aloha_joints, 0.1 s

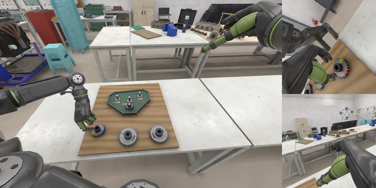R joints 97 38 -53 126 46 -92 108, 478 -67 480, 57 58 -58, 82 -41 39, 96, tips 15 -12 123, 21 106 124, 4 106 125, -13 107 122, -28 104 102. L joints 64 81 -74 105 120 -99 -147, 294 355 87, 11 -31 -94, 96 28 2, 40, tips 15 -19 125, 24 -74 126, 7 -75 125, -10 -40 66, -22 -39 60. Torso joints 392. Base. Camera 100 28 565, 69 23 -69, 32 -95 0
[1.114, 1.418, -1.294, 1.835, 2.087, -1.732, -2.557, 0.42, 0.015, -0.019, 0.125, 0.024, -0.074, 0.126, 0.007, -0.075, 0.125, -0.010, -0.040, 0.066, -0.022, -0.039, 0.060, 1.687, 0.661, -0.918, 2.193, 0.796, -1.603, 1.877, 1.00, 0.015, -0.012, 0.123, 0.021, 0.106, 0.124, 0.004, 0.106, 0.125, -0.013, 0.107, 0.122, -0.028, 0.104, 0.102, 0.392, 0.000, 0.000, 0.000]

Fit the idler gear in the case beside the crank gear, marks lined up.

[1.103, 1.409, -1.300, 1.835, 2.079, -1.717, -2.558, 0.44, 0.015, -0.017, 0.125, 0.024, -0.076, 0.126, 0.007, -0.077, 0.125, -0.010, -0.041, 0.066, -0.021, -0.039, 0.060, 1.688, 0.661, -0.918, 2.194, 0.796, -1.604, 1.878, 1.00, 0.015, -0.012, 0.123, 0.021, 0.106, 0.124, 0.004, 0.106, 0.125, -0.013, 0.107, 0.122, -0.028, 0.104, 0.102, 0.392, 0.000, 0.000, 0.000]
